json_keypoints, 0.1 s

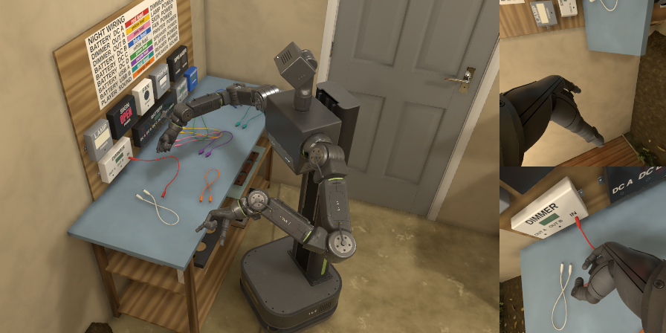R 504 -373 917, 56 71 -42, 29 -64 -71, 10, tips 15 24 90, 15 55 92, 5 37 62, -8 34 55, -18 33 50. L 520 238 1011, 71 41 -57, -50 87 0, 61, tips 13 11 103, 13 -89 104, 5 -37 62, -9 -33 56, -18 -33 51. Base. Camera 862 1162 2120, -36 -68 -64, -90 44 3
{"right": {"points": [437.0, -458.3, 966.7, 500.1, -363.1, 927.1, 508.7, -382.1, 906.1], "thumb": [14.7, 23.6, 90.4], "index": [14.6, 55.0, 91.7], "middle": [5.3, 36.7, 62.4], "ring": [-8.3, 33.9, 55.4], "little": [-18.0, 33.0, 50.2]}, "left": {"points": [435.3, 189.1, 1079.7, 500.1, 273.4, 1010.9, 540.5, 203.4, 1010.7], "thumb": [12.7, 10.6, 103.2], "index": [12.9, -88.9, 103.9], "middle": [5.3, -36.7, 62.4], "ring": [-8.6, -33.4, 55.8], "little": [-18.1, -33.0, 50.6]}, "base": [0.0, 0.0, 0.000]}

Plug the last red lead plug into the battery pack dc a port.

{"right": {"points": [457.0, -427.3, 996.1, 499.0, -331.5, 935.4, 514.3, -352.7, 920.0], "thumb": [14.8, 22.9, 91.1], "index": [14.4, 55.4, 91.8], "middle": [5.3, 36.8, 62.4], "ring": [-8.3, 33.6, 54.8], "little": [-17.8, 33.2, 50.3]}, "left": {"points": [435.3, 189.4, 1079.9, 500.1, 273.5, 1010.9, 540.4, 203.5, 1010.8], "thumb": [12.6, 10.3, 103.3], "index": [13.4, -89.1, 104.2], "middle": [4.9, -36.4, 63.1], "ring": [-8.6, -33.4, 55.6], "little": [-17.6, -32.6, 51.4]}, "base": [0.1, 0.1, 0.001]}
